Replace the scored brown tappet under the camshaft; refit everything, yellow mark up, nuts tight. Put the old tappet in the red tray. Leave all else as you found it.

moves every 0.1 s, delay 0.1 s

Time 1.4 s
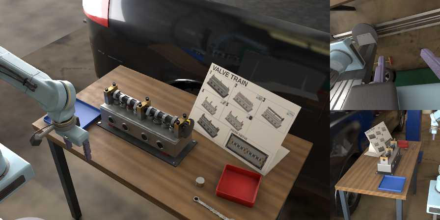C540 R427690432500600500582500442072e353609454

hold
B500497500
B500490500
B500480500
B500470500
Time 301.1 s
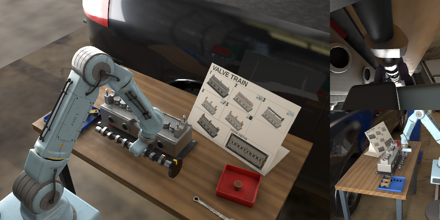C540 R476748483478596516441500419022e448630455

R500492500
R500479499501500502500
R499463499
R500451500
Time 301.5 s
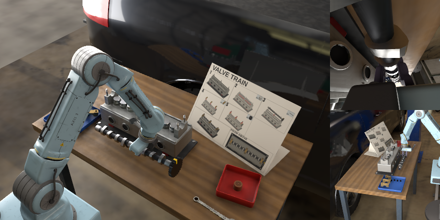C540 R476746483477596517441500419022e447628454

R501448502500500502500
R503448507
R505450513501500502500
R508454523
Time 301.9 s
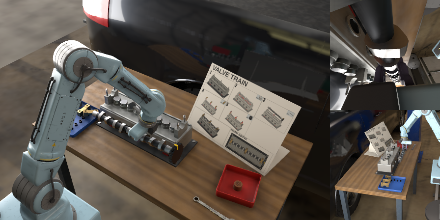C540 R477723485475595517442499419021e436619445

R512460531501501502500
R514470538
R515478542501500502500
R516485545
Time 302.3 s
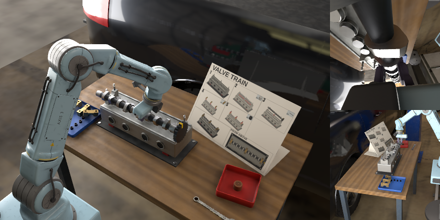C540 R482709499474595518441499419022e438622450

R516494542
R511511530502500501500
R506525517502499502500
R503523505
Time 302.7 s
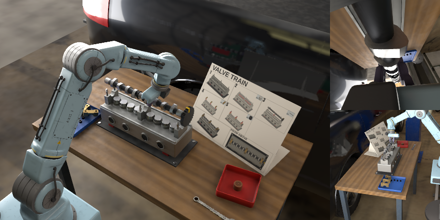C540 R488713515472594519441499419022e444631460

R501512500
R499502498
hold
hold
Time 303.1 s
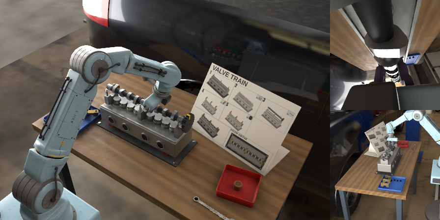C540 R488719516472594519442500419021e445633462

hold
hold
hold
R499494498
hold
